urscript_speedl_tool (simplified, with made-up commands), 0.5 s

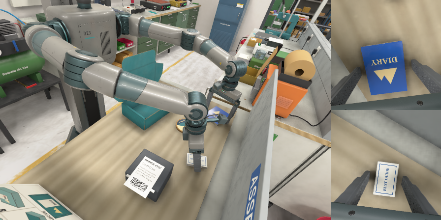R 193 553 384, 26 97 -3, -13 0 -99, 78. L 339 555 669, 0 100 0, -67 0 74, 122. Base. Camera 584, 8 64 76, 99 -12 0

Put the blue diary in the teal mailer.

right: speedl(in_tool([0.006, 0.001, -0.023, 0.00, 0.00, 0.00]), a=5)
right: rq_move(164)
left: speedl(in_tool([-0.001, 0.001, -0.025, -0.01, 0.00, 0.00]), a=5)
left: rq_move(86)
set_base([0.000, 0.000, 0.000])
